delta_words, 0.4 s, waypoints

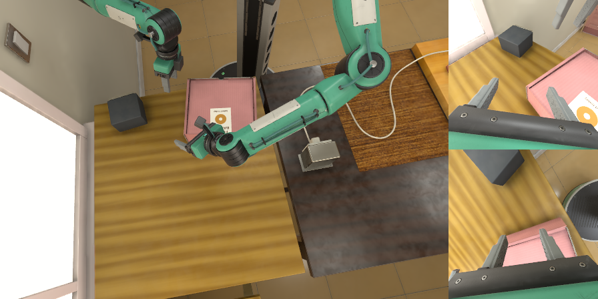R -219 705 481, -16 97 -16, 24 20 95, 57. L -151 727 296, -69 57 45, 65 21 73, 86. Base. Camera 1782, -5 95 31, 100 5 0

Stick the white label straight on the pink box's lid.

R right 52 down 22 away 12 tipaway 3 ccw 4 tipright 2 close 14 L right 46 down 11 near 7 tipnear 14 cw 21 tipleft 17 close 17 B500500500
